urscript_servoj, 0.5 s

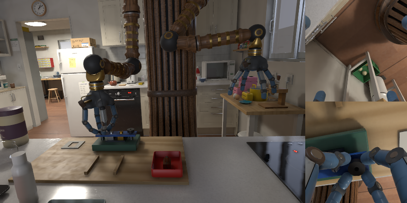R joints 8 1 6 99 0 -100 135, 530 -353 941, 0 0 -100, -86 -51 0, 34, tips 0 -27 178, 26 -1 177, 1 27 178, -28 4 178. L joints -64 47 130 132 -35 -96 9, 338 381 1044, 0 0 -100, 0 -100 0, 195, tips 0 110 179, 110 0 179, 0 -110 179, -110 0 179. Torso joints 665. Camera 1289 -91 1231, -97 -4 -22, -3 100 -5
servoj([0.1391, 0.0126, 0.1067, 1.7284, -0.0006, -1.7405, 2.3555]) # right
rq_move(211) # right
set_thumb([0.000, -0.027, 0.178]) # right
set_index([0.026, -0.001, 0.177]) # right
set_middle([0.001, 0.027, 0.178]) # right
set_ring([-0.028, 0.004, 0.178]) # right
servoj([-1.1165, 0.8220, 2.2624, 2.2964, -0.6027, -1.6718, 0.1633]) # left
rq_move(0) # left
set_thumb([0.000, 0.110, 0.179]) # left
set_index([0.110, 0.000, 0.179]) # left
set_middle([0.000, -0.110, 0.179]) # left
set_ring([-0.110, 0.000, 0.179]) # left
set_torso([0.665])

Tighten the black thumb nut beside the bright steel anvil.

servoj([0.1391, 0.0203, 0.1014, 1.8140, -0.0050, -1.8357, 2.0956]) # right
rq_move(187) # right
set_thumb([0.000, -0.038, 0.179]) # right
set_index([0.037, 0.000, 0.179]) # right
set_middle([0.000, 0.038, 0.179]) # right
set_ring([-0.038, 0.001, 0.179]) # right
